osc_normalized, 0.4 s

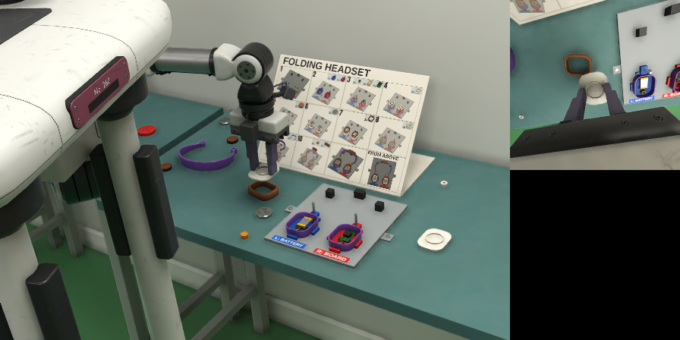R 565 -194 830, 0 1 -100, -31 -95 -1, 34. Base. Camera -642 -601 1546, 82 29 -49, 27 -96 -10

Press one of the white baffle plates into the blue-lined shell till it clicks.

[-0.370, -0.406, -0.064, 0.000, -0.008, -0.035, 1.00, 0.000, 0.000, 0.000]
